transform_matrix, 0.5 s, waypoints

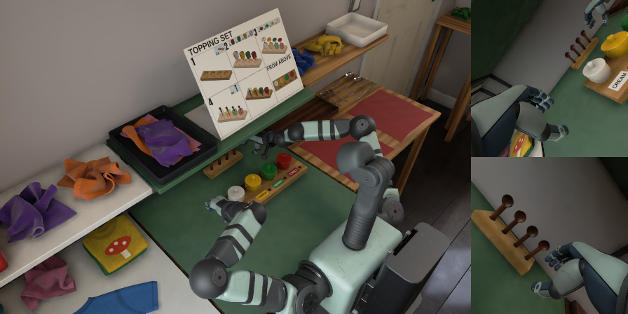R 659 -174 82, 36 4 -93, 93 8 36, 42, tips 12 12 104, 17 66 105, 4 66 105, -11 67 102. L 447 169 134, 25 -3 -97, -96 9 -26, 45, tips 13 -11 105, 18 -68 105, 3 -68 105, -10 -69 102. Base. Camera -198 677 1165, 54 -49 -69, -68 -74 -1
right matrix: -0.088 0.928 0.362 0.659 0.996 0.081 0.035 -0.174 0.003 0.364 -0.931 0.082; gripper: 0.042; thumb: 0.012 0.012 0.104; index: 0.017 0.066 0.105; middle: 0.004 0.066 0.105; ring: -0.011 0.067 0.102
left matrix: -0.089 -0.963 0.254 0.447 -0.996 0.085 -0.027 0.169 0.004 -0.256 -0.967 0.134; gripper: 0.045; thumb: 0.013 -0.011 0.105; index: 0.018 -0.068 0.105; middle: 0.003 -0.068 0.105; ring: -0.010 -0.069 0.102
base: 0.000 0.000 0.000

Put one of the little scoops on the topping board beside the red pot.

right matrix: -0.065 0.946 0.318 0.716 0.998 0.061 0.024 -0.175 0.003 0.319 -0.948 0.068; thumb: 0.013 0.013 0.104; ring: -0.011 0.066 0.102
left matrix: -0.089 -0.963 0.254 0.447 -0.996 0.085 -0.027 0.169 0.004 -0.255 -0.967 0.134; gripper: 0.044; thumb: 0.013 -0.010 0.104; middle: 0.003 -0.069 0.105
